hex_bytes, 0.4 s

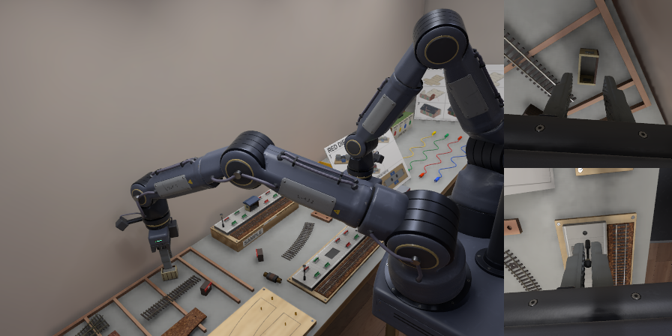R 248 634 890, 0 100 0, 71 0 -70, 7. L -297 656 777, 0 100 0, -18 0 98, 34. Base. Camera 720, -5 46 89, 100 10 0

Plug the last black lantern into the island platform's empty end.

7F77EC872800800800EFB8057FD8718027F87F6B09800800800
